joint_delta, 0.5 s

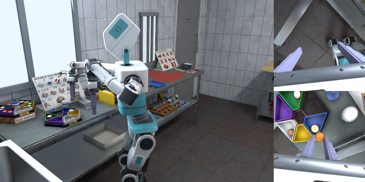R joints 86 49 -76 97 -85 92 57, 486 -207 990, 2 19 -98, -13 -97 -19, 29. L joints 124 76 -90 126 117 -111 55, 300 320 1106, 0 0 -100, 0 -100 0, 128. Torso joints 373. Base. Camera 250 1572 1626, -15 -93 -32, -99 16 0

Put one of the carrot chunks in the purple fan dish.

R503296478325502469384499 L500500500499501499499500 B500500500
